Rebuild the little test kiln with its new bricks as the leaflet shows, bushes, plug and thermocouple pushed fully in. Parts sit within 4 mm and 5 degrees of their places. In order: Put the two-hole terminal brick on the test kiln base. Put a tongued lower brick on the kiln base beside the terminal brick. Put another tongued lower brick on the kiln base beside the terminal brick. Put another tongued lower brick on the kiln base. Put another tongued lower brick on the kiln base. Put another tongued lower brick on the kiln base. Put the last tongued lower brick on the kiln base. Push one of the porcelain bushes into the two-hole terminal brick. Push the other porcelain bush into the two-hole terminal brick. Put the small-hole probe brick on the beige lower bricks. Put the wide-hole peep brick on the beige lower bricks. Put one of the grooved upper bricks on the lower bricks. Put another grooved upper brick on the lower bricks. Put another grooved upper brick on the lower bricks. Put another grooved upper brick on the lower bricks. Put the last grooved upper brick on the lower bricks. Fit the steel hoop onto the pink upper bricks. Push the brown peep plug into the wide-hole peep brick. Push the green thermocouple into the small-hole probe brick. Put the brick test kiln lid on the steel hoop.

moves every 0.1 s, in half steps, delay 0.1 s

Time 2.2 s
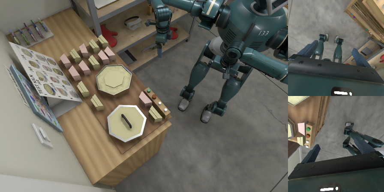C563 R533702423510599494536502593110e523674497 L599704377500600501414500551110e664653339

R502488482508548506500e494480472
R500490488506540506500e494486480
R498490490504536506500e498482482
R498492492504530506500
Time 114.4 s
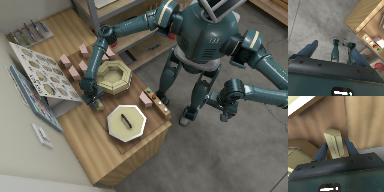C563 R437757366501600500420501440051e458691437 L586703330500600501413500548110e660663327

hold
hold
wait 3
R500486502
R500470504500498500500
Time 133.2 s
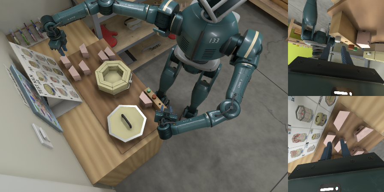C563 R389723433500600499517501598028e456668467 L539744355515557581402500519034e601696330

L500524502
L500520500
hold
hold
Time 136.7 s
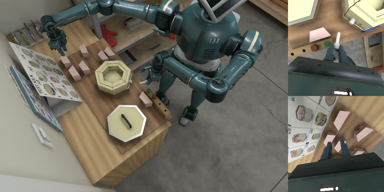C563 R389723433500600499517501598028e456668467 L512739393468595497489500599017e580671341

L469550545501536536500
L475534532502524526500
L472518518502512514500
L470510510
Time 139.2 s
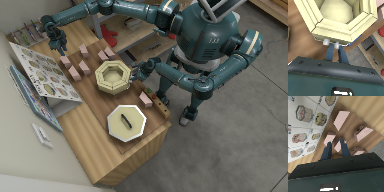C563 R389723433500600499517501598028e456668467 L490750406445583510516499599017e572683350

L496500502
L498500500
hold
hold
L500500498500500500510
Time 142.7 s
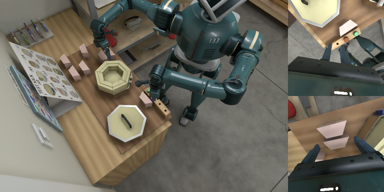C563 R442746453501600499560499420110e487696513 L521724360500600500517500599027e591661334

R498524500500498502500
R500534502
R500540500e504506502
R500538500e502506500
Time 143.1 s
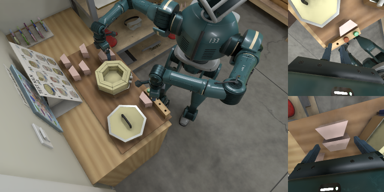C563 R442751453500600500561500420110e487695514 L521724360500600500517500599027e591661334

R500530500e500506498
R500516502
hold
R500500500
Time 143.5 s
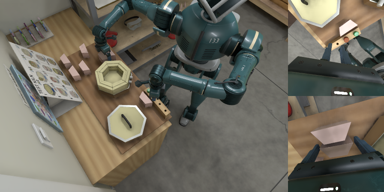C563 R442757453500600500560500420110e487696513 L521724360500600500517500599027e591661334

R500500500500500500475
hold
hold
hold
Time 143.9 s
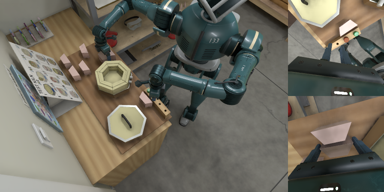C563 R442757453500600499560500420095e487696513 L521724360500600500517500599027e591661334

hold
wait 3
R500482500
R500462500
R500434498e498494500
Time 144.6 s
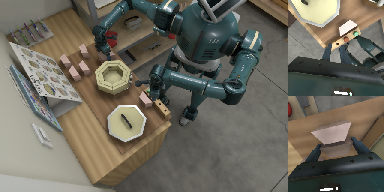C563 R442756454500600500560500420095e487696514 L521724360500600500517500599027e591661334

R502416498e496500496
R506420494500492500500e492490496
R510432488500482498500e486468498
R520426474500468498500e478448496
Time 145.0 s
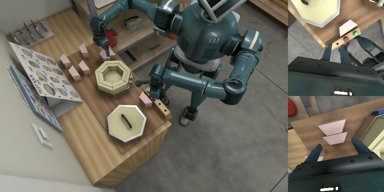C563 R442740453499600499562500422094e487695513 L521724360500600500517500599027e591661334

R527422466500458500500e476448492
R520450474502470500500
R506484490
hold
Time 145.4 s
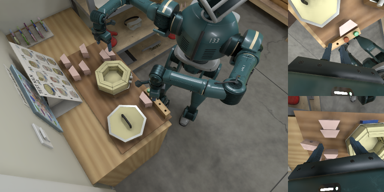C563 R446726447499600499579500438085e482686512 L521724360500600501517499599027e591661334

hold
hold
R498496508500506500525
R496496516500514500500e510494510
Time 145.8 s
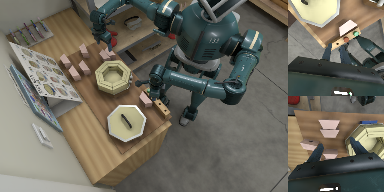C563 R446726448500600500578500437087e482686512 L521724360500600500517500599027e591661334

R496502522500518500500e514490514
R496514522500518500500e514490512
R496540520500518500500e516498512
R496566520500516500500
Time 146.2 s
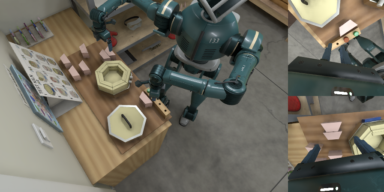C563 R445728452500600500570500429110e484685514 L521724360500600500517500599027e591661334

R496582518500516500500
R498584516500514500500
R498564512500510500500e506504504
R500538508500506500500e504508502
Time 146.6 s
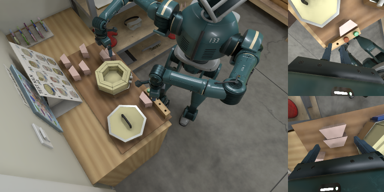C563 R445746456500600500561500421110e488684517 L521724360500600500517500599027e591661334

R498516504
hold
R500500500
hold
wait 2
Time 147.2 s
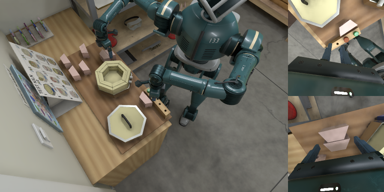C563 R445748456500600500561500420110e488685517 L521724360500600500517500599027e591661334

R502510500
R502522498498500500500
R500534498
R500540500
R500538500
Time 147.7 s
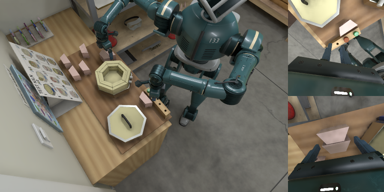C563 R445752456500600499560499420110e487685516 L521724360500600500517500599027e591661334

R500528500e498506498
R500516500
hold
hold
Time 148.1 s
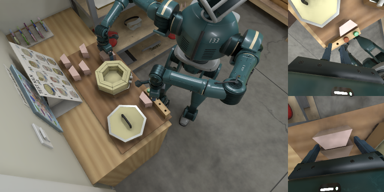C563 R445758456500600499560499420110e487685516 L521724360500600500517500599027e591661334

R500498500500500502475
hold
R500500500500500500500
hold
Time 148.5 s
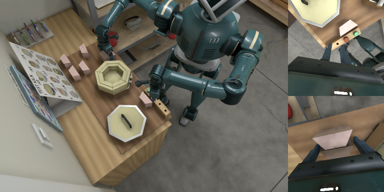C563 R445758456499600499560500420101e487685516 L521724360500600500517500599027e591661334

hold
hold
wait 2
R500482498
R500460498
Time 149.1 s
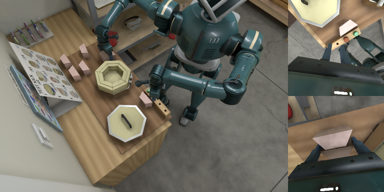C563 R445758456499600499560500420095e487685516 L521724360500600500517500599027e591661334

R500432500
R502414500500498500500e508504504
R506420492500490500500
R510432482500480500500
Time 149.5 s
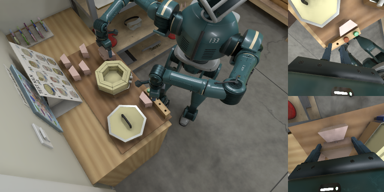C563 R445745456499600499561500421095e489685517 L521724360500600500517500599027e591661334

R517424466502462500500
R527412450500444500500e468494477
R537420437500430500500e459496469
R539440433500422500500e453492459
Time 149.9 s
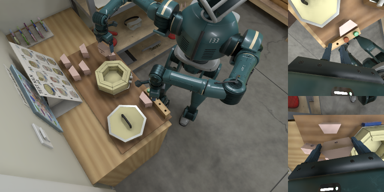C563 R449729449499600499580500440095e485684515 L521724360500600500517500599027e591661334

R535468439500426498500e457488461
R529492448500436498500e465490467
R523504458500450500500
R519506466500466500500
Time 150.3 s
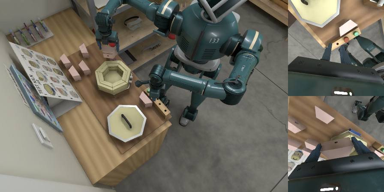C563 R456721436500600499599500489095e476682507 L521724360500600500517500599027e591661334

R514516478498482500500
R506522490498492500500
R500516498
hold
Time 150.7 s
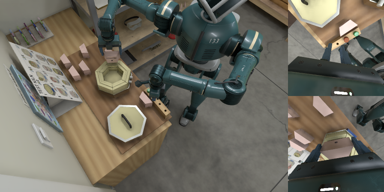C563 R459724431500600499600500506095e473680504 L521724360500600500517500599027e591661334

R500500500500500500500
hold
hold
R500506500
R500512500
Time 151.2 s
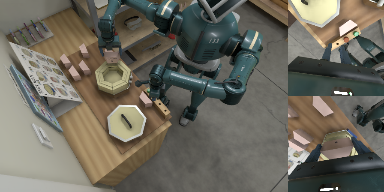C563 R459725431500600499600500506095e473680504 L521724360500600500517500599027e591661334

R498516500
R498516500
R500514500
R500512502
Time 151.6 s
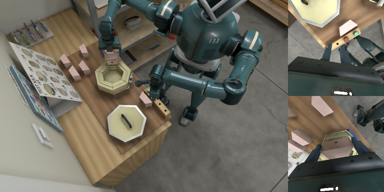C563 R459728431500600499600500506095e474680504 L521724360500600500517500599027e591661334

R500510500
R500512500
R500512500
R500510500
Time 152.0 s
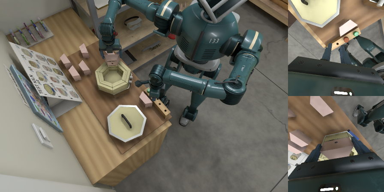C563 R459731431500600499600500506095e474680505 L521724360500600500517500599027e591661334

hold
hold
hold
R500504500500500500510
hold
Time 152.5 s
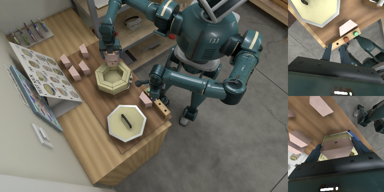C563 R459731431500600499600500506095e474680505 L521724360500600500517500599027e591661334

hold
hold
R500490500
R500472500
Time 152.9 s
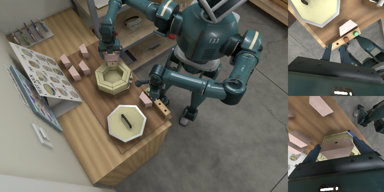C563 R459732431500600499600500506105e474680505 L521724360500600500517500599027e591661334

R498458500500500500460
R496454504500500500460
R476458514500496500460e502510500
R448468531500492500461
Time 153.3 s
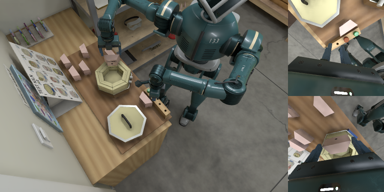C563 R458723432500600499600500507089e474680505 L521724360500600500517500599027e591661334

R421480549500486500500
R399492566502478500500
R387508572500476500500e508504508
R385532572500476500500e502502502
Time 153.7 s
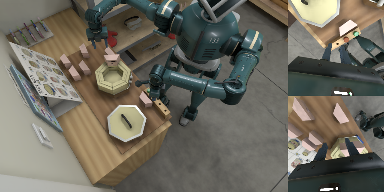C563 R440720443500600499598500519056e476681507 L521724360500600500517500599027e591661334

R391556568500478502500e498498498
R401580562502480502500e492498490
R409590557502482502500
R413588551500484502500
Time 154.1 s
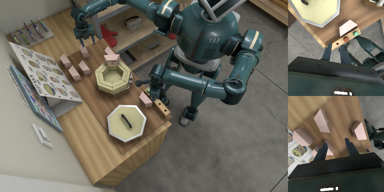C563 R418733457501600499594499534056e475681506 L521724360500600500517500599027e591661334

R431574543500486502500
R452550529502490504500
R472528516502494504500
hold
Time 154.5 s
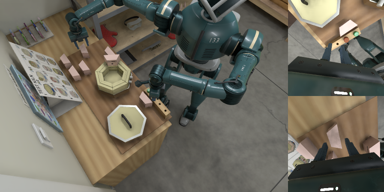C563 R405746465500600499591500542056e471680501 L521724360500600500517500599027e591661334

hold
R500500500
hold
hold
R500512500
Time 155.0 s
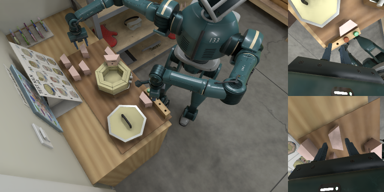C563 R404747465500600499591501542056e470679500 L521724360500600500517500599027e591661334

R500524500498500500500
R498532500
R500536500
R500534500e496506494
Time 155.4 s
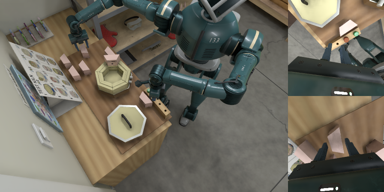C563 R404752466500600499591501542056e470679499 L521724360500600500517500599027e591661334

R500528500
R500516500
hold
hold
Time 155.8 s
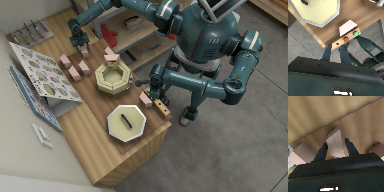C563 R404757466500600499591501542056e469680498 L521724360500600500517500599027e591661334

R500500500500500500473
hold
hold
hold
hold
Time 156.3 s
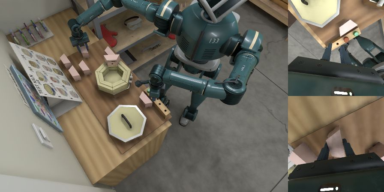C563 R404757466499600499591501542040e469680498 L521724360500600500517500599027e591661334

hold
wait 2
R504486496
R512470492
R530446480500496500500
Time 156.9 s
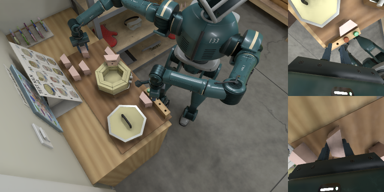C563 R405756465500600499591501542039e469680499 L521724360500600500517500599027e591661334

R550426469500492500500
R563412461500492500500
R571406457500492500500e522506526
R573402453500492498500e516508518
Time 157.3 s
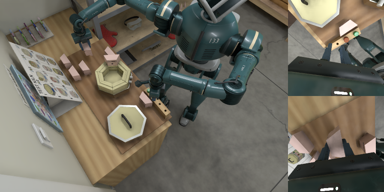C563 R414742460499600499589502546039e474680505 L521724360500600500517500599027e591661334

R573404455500492498500e506506506
R575404453500490498500e500502500
R577406453500490498500e492492492
R585424447500490498500e488482488
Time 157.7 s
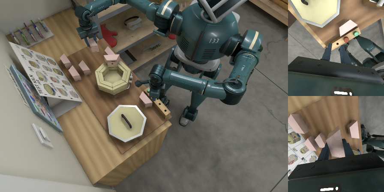C563 R429721450499600498585502552039e476681507 L521724360500600500517500599027e591661334

R595448440500488498500e486478486
R605472434500488498500
R611490430500488498500
R611500430500486498500
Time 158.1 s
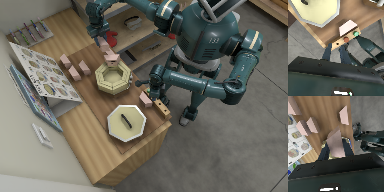C563 R449709438499600499581502559039e474678505 L521724360500600500517500599027e591661334

R607502432500486498500
R591506443500488496500
R569510457500492496500
R542516473
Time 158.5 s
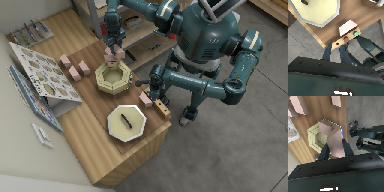C563 R472709423499600499575501566039e466675494 L521724360500600500517500599027e591661334

R520520488
R508516496500498500500
hold
hold
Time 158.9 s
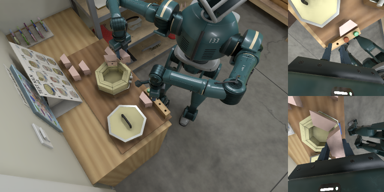C563 R476713420500600499574501567039e465675493 L521724360500600500517500599027e591661334

hold
hold
R498502500500500498500
R498508500500502498500
R498522500
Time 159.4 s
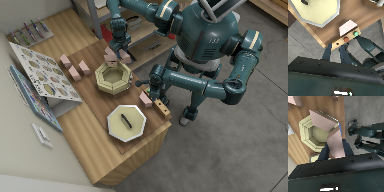C563 R476713420500600499574500567039e465675493 L521724360500600500517500599027e591661334

R498534500
R500544500
R500548498
R498542498498500500500
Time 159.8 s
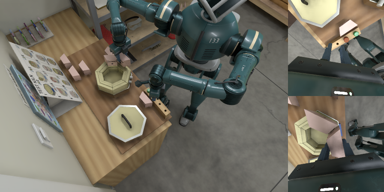C563 R475721420500600499574500567039e466675494 L521724360500600500517500599027e591661334

R496532498
R496524498
R498520498
R500516498
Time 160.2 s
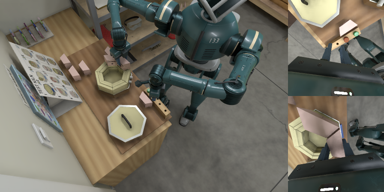C563 R474728420500600499574501567039e466675495 L521724360500600500517500599027e591661334

R502512500
R500506500
hold
hold
R500502500500500500511
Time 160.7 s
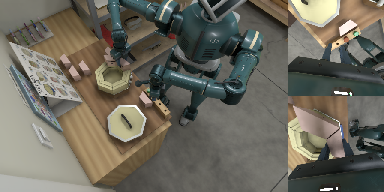C563 R475730419500600499574500567039e466675495 L521724360500600500517500599027e591661334

hold
hold
hold
R500490500 L506498496500498500500
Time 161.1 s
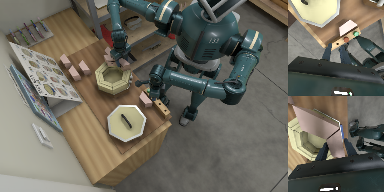C563 R475730419500600499574500567050e466676494 L521724360500600500517500599027e591661334

R500474500 L518496490500492500500
R502462498500496500540 L532496483500486500500
R508458490500492500540 L542496479500482500500
R518464478500482500540 L552496473500472500500
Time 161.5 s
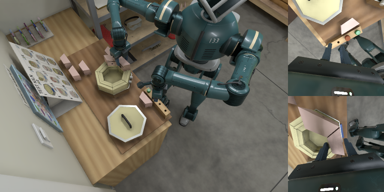C563 R475726419500600499574501568050e466675494 L524723358500600500512500599027e594660332

R529474464500472500540 L561498465500460500500
R537484453500462500540 L579500455500450500500
R537492451500454500533 L601500444500442500500
R543496445500444500500e473492420 L605500444500438500500e610488478
